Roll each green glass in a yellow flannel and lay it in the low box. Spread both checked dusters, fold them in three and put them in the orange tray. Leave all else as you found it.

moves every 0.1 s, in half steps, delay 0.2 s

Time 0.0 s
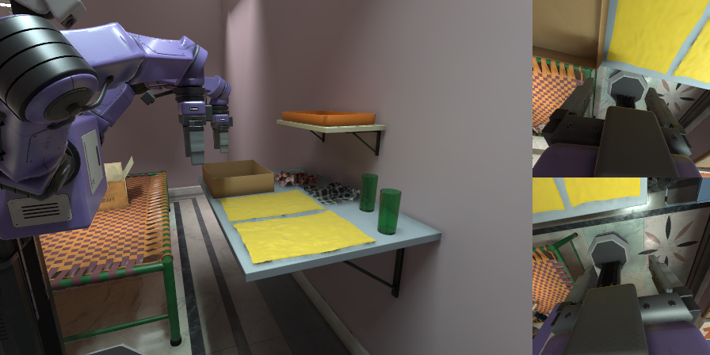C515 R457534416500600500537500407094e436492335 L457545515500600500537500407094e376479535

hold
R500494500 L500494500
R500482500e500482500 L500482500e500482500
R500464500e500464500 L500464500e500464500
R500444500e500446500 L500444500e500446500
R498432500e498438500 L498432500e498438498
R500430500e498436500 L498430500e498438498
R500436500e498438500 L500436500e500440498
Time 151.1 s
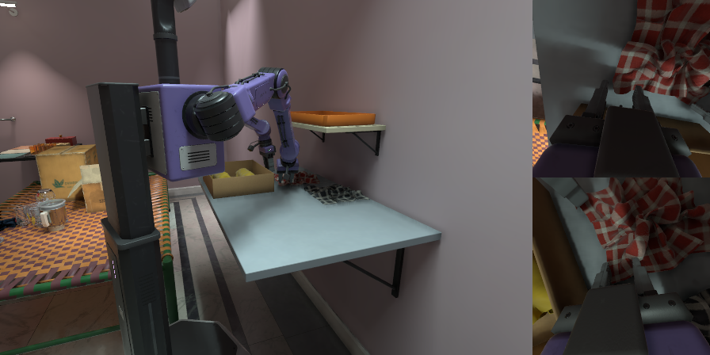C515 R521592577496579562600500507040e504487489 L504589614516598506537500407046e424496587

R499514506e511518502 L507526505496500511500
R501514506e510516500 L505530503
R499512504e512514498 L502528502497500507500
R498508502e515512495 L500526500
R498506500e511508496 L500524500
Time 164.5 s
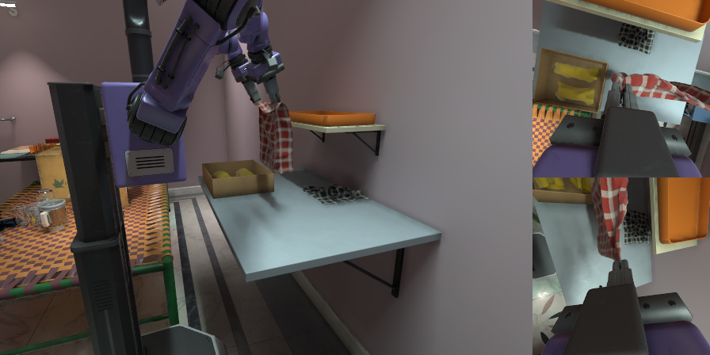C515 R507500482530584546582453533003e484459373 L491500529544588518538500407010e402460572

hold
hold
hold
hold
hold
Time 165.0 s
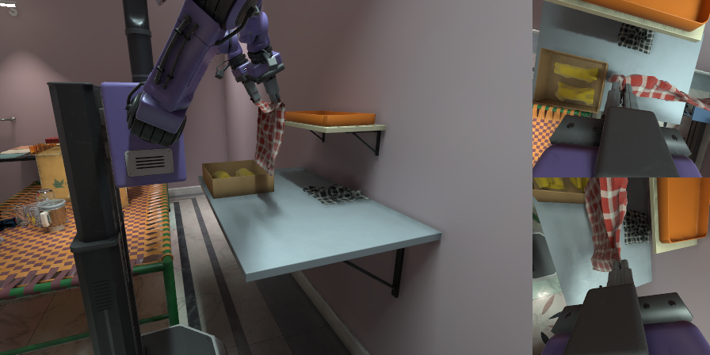C515 R507500481530584546582453533003e484459373 L491500529544588518537500407010e402460572

hold
hold
hold
hold
hold
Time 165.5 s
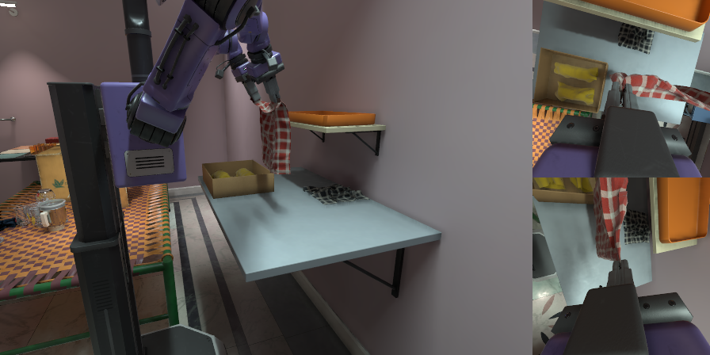C515 R507500481530584546582453533003e484459373 L491500529544588518537500407010e402460572

hold
hold
hold
hold
hold
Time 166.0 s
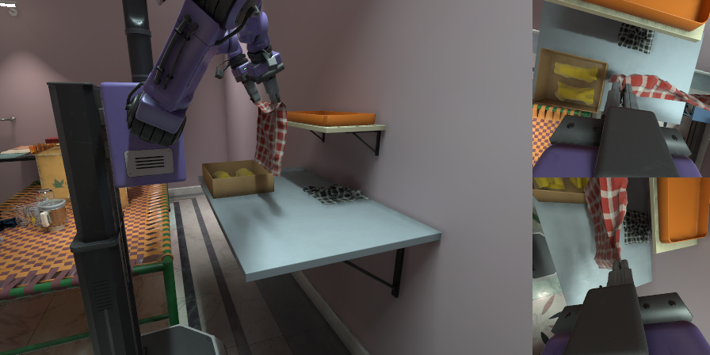C515 R507500481530584546582453533003e484459373 L491500529544588518537500407010e402460572

hold
hold
hold
hold
hold
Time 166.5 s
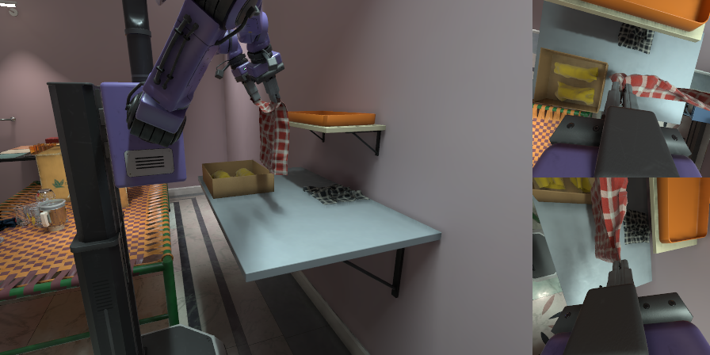C515 R507500481530584546582453533003e484459373 L491500529544588518537500407010e402460572

hold
hold
hold
hold
hold
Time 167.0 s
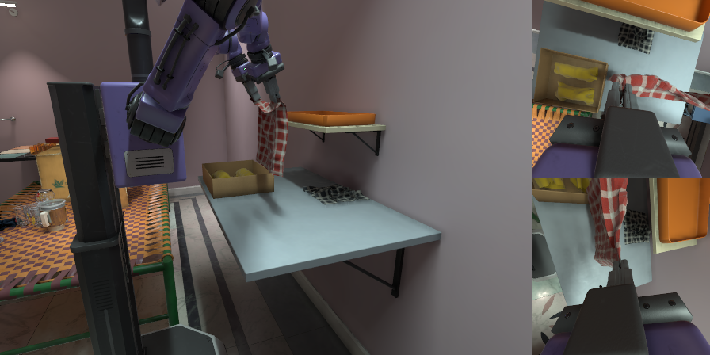C515 R507500481530584546582453533003e484459373 L491500529544588518537500407010e402460572

hold
hold
hold
hold
hold
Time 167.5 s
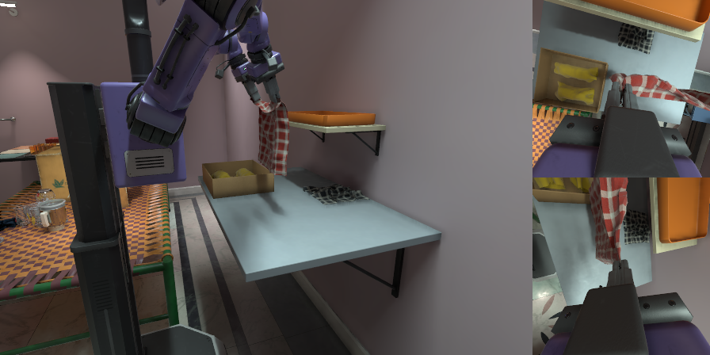C515 R507500481530584546582453533003e484459373 L491500529544588518537500407010e402460572

hold
hold
hold
hold
hold
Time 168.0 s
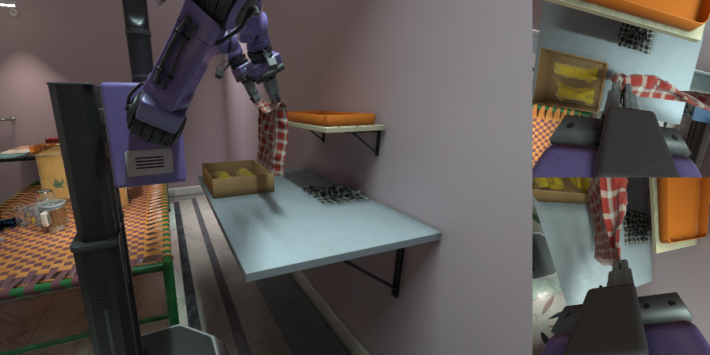C515 R507500481530584546582453533003e484459373 L491500529544588518537500407010e402460572

hold
hold
hold
hold
hold
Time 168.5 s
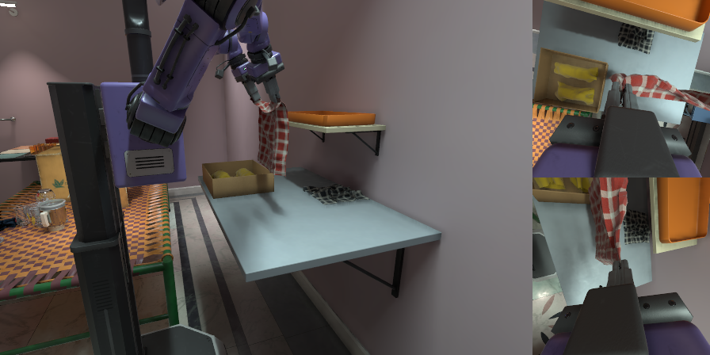C515 R507500481530584546582453533003e484459373 L491500529544588518537500407010e402460572

hold
hold
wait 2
R522506498 L522506500
R548514495502500498500 L546516498502500498500
R584528493504500497500 L581530497501500496500
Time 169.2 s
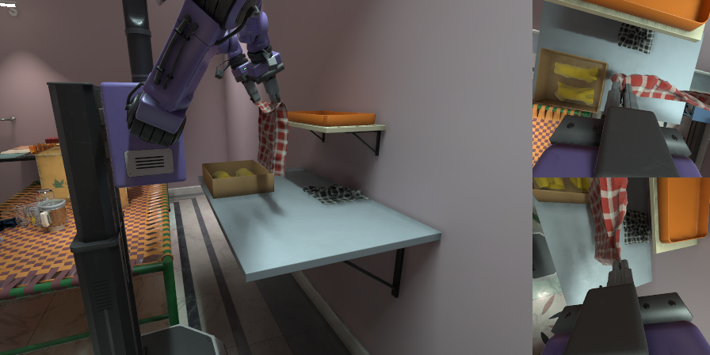C515 R507500481530584546582453533003e484459373 L491500529544588518537500407010e402460572

R610540490505498495500 L605540495503500493500e578500482
R618548490505498495500 L615548497503500493500e586508480
R611552494505498495500 L609554498503500493500e584514482
R593556499505500493500 L592558503502500491500
R574556505507500493500 L572558507502500491500
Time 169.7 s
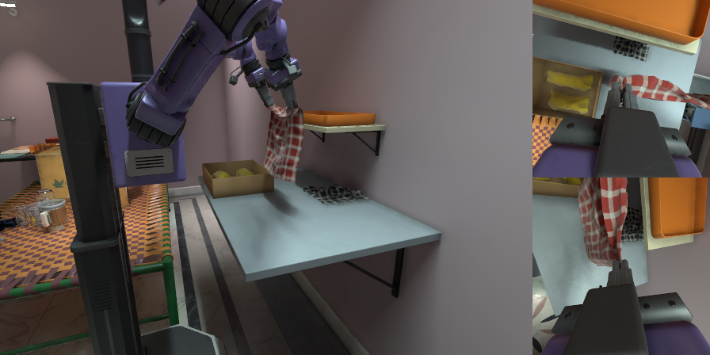C515 R525507480531582548580450533003e491466372 L508506528545587519538501407010e418460568

R557562510 L555562510
R545566512e527530511 L545566512
R535572512e527528515 L537574512
R528576511 L530578511
R522576508500500500500 L522576508e526530509
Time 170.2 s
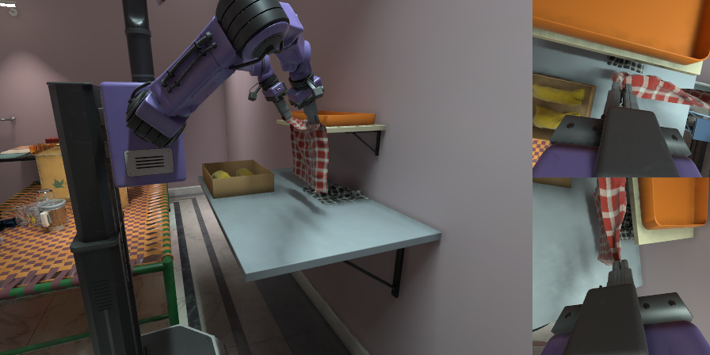C515 R538518481533580550579447532003e495471373 L521517529548585520538500407010e426463567

R513574506 L513572506e522530510
R505568503500500502500 L502568502
R496564501501500504500 L496566499498500502500
R489560498501500506500 L489564496499500504500
R484562493499500508500 L485560495497500507500
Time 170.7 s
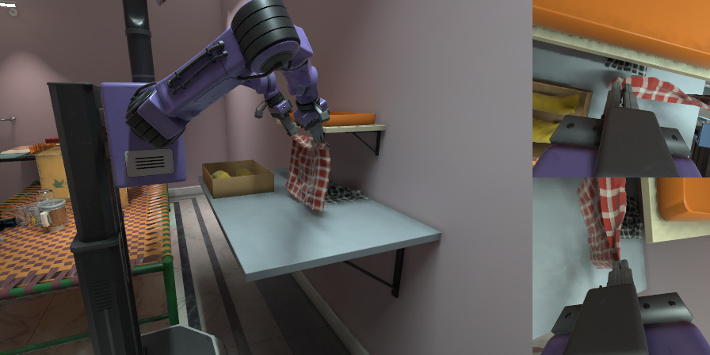C515 R543533483533580550579447532003e500476376 L525533531549585520538500407010e432469568

R475560488500498512500 L476560490496502509500e510518508
R463560485499498514500 L463562485496502511500e506518509
R449560479499498516500 L450562481494500511500e502516510
R439560477499498516500 L439562477494500513500e498510509
R432560472501498518500 L432560474494500513500e498508509
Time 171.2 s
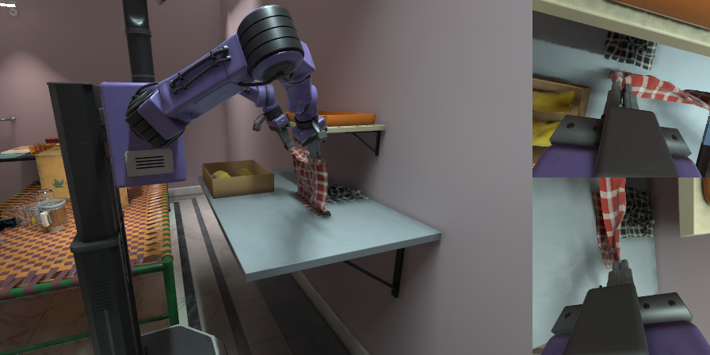C515 R538547481527582551582453532003e501480375 L521547529544588518537500407010e434473569

R429562470499498518500 L430562472494500513500e501508506
R432562472499498518500e497530472 L432564472494500513500e505512505
R436562473499498518500 L436564473494500513500e507514503
R439564477499498518500 L438564475495500515500e511516502
R441564476500498520500 L441564476495500515500e513518502
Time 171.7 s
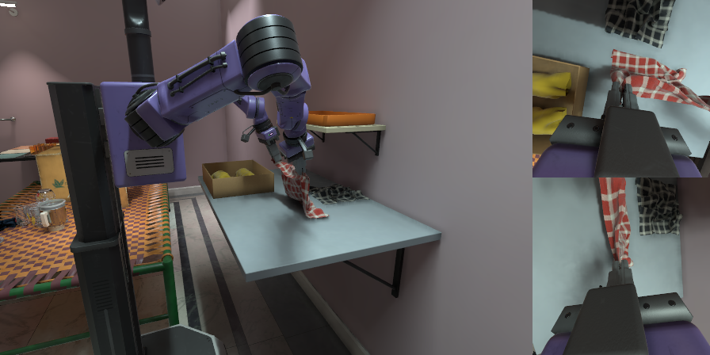C515 R525559475516585551587464533003e501485369 L508560524536592514537500407010e434475571

R441564476500498520500 L441564476495500515500e514520501
R441564476500498520500 L441566476495500515500e516522501
R443562476499498518500 L441564476494500513500
R443560476499498518500 L441562476494500513500
R443556476499498518500 L441558476494500513500
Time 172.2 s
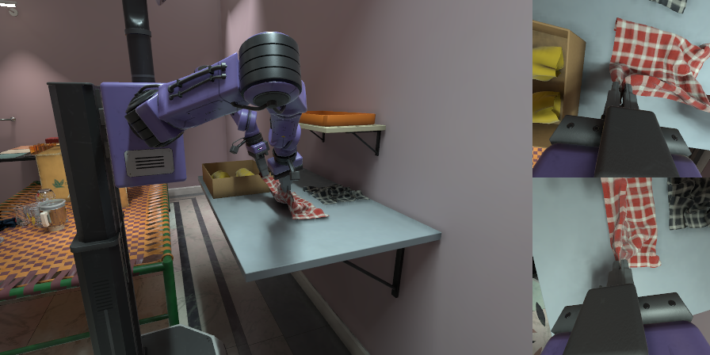C515 R513572471504586551591476535003e501491366 L496573519527596511537500407010e437479571

R440554474500498520500 L441556476494500513500
R438552475500498520500 L441554476494500513500e516526499
R438552475500498520500 L438552475495500515500e516528501
R441550476499498518500 L439550477495500515500
R443546478499498518500 L443546476494500513500
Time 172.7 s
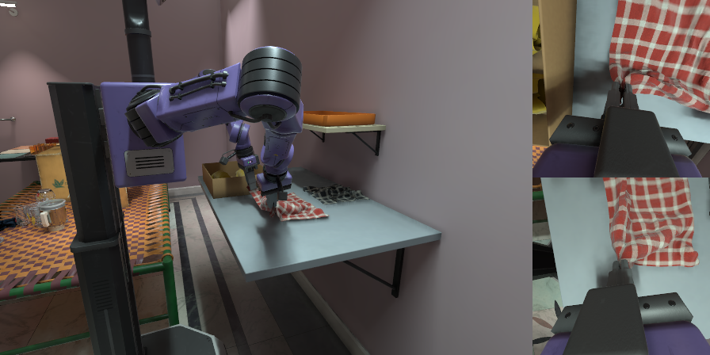C515 R502583466493586551592487536003e501496364 L485584515519598508537500407010e440482570

R447540479501498516500 L447542479494500511500
R454534482501498514500 L454536482496500511500
R460530483 L461530485
R467524488 L467524486
R476520490 L476518490e508516499
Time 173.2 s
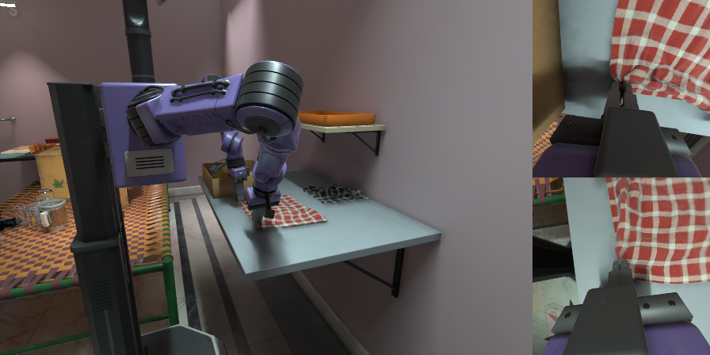C515 R490592461481584551593499537003e501501363 L473594510509600504538500407010e444487569

R482512493 L482512493
R489506496
L496504499
hold
hold
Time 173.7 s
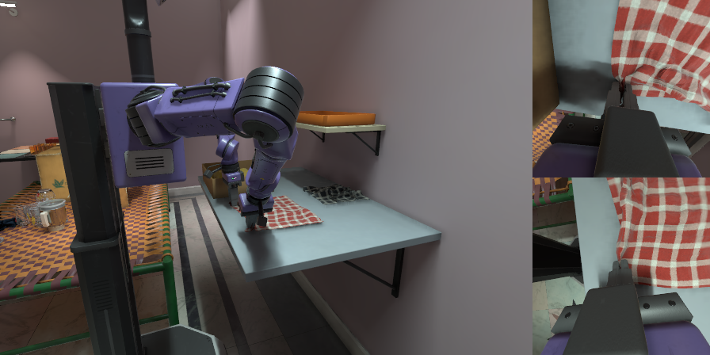C515 R486595460480584551593499537003e501502362 L468597508508600504538500407010e445490569

L500500500
R500504500
L498492500
L494480501
L488466500
L478458500
L467464498
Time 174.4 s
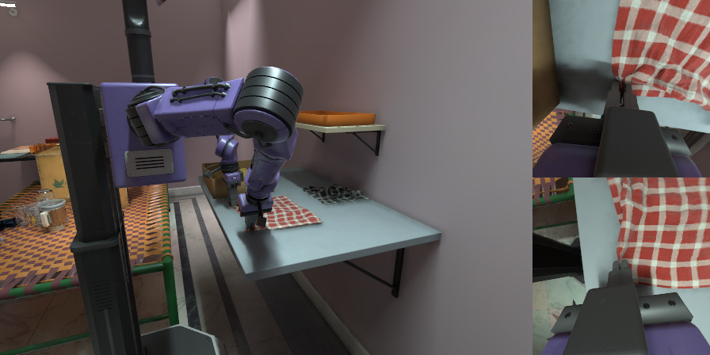C515 R485595460480584551593500537003e501502362 L468595508508600504537500407010e444488569

L457480496499500504500
L453498497497500507500e488500510
L457508496496500509500e492510512
L463518497496500509500e498518511
L469526498498500509500e507522505
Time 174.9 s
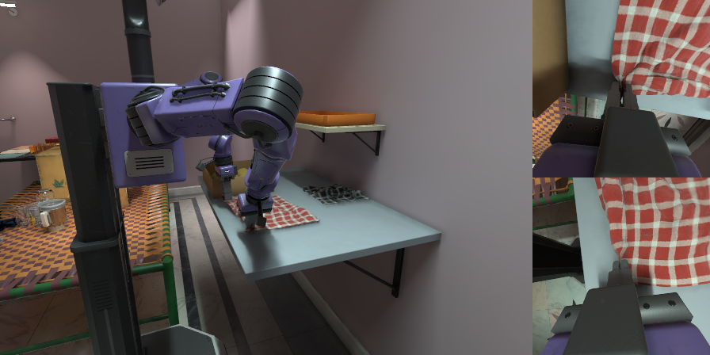C515 R485595459480584551593499537003e500502362 L460590508506600503538500407010e440485571

Re500508498 L478530500498500509500
L486530501
L492522501499500506500
hold
L498506502500500502500
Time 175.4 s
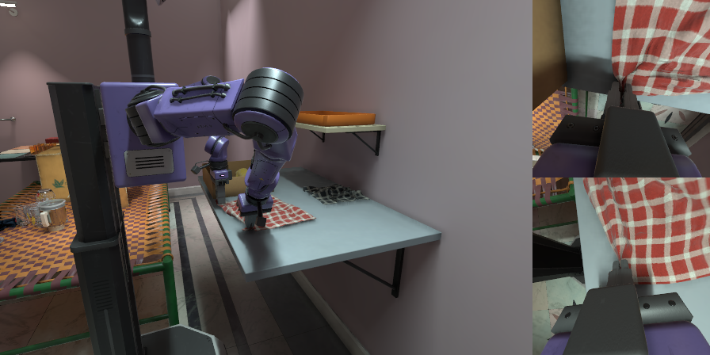C515 R485595460480584551593500537003e500503361 L455595507501600500538500407010e441489572

hold
hold
hold
L498504509500500502512
L494506513500500502526
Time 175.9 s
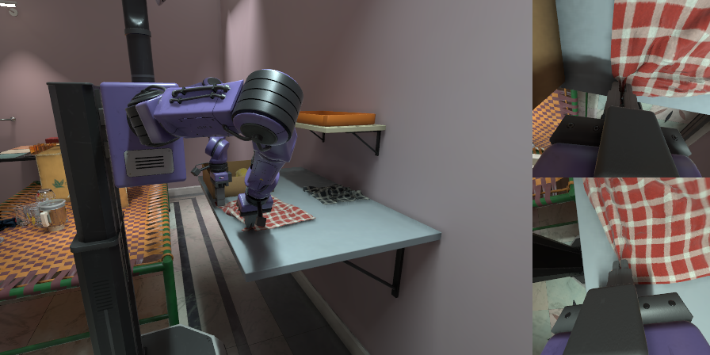C515 R485595460480584551593500537003e500503361 L455596507500600500538499407010e442490572

L493506520
L493504520502500500514
L493504520
L493500518500500500504
L494488513498500502500
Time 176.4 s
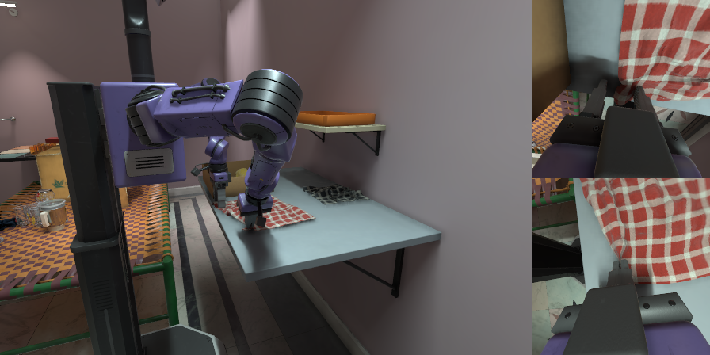C515 R485595460480584551593500537003e500503361 L454597510500600500538500407050e439490574

L500470510497500507500
L510454512496500511500e466472512
L528442517496500511496e460470514
L549438525499500504500e458470514
L567438534502500498494e463472511
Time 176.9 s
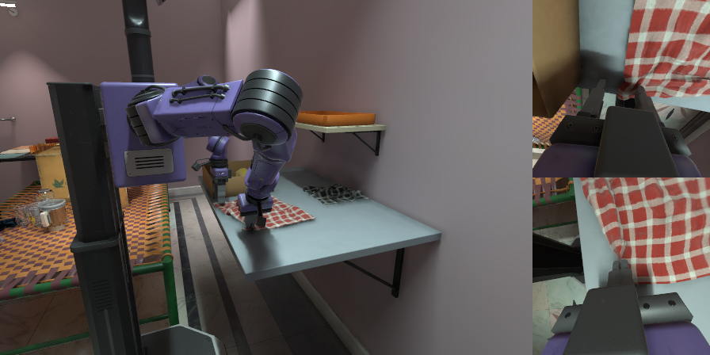C515 R485595460480584551593500537003e500503361 L454591513496600498538500407050e433486577

L583446542506500489500e472476505
L592454544507500482496e478482504
L585468539509500480500e490486500
L571476532507500482500e495490497
L546486518506500487500e500494498
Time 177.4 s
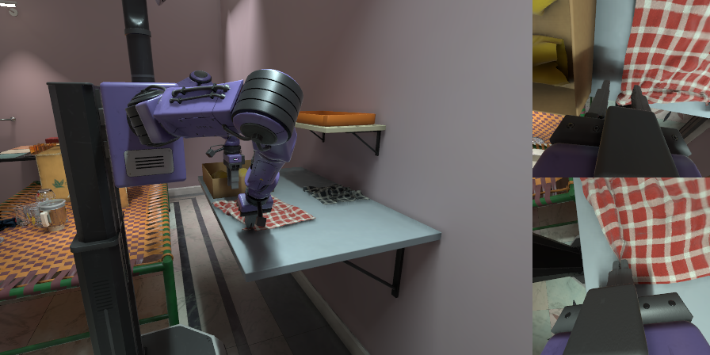C515 R485595460480584551593500537003e500503361 L470581521502600501538500407040e427481578

hold
hold
hold
hold
R497504496500500500512
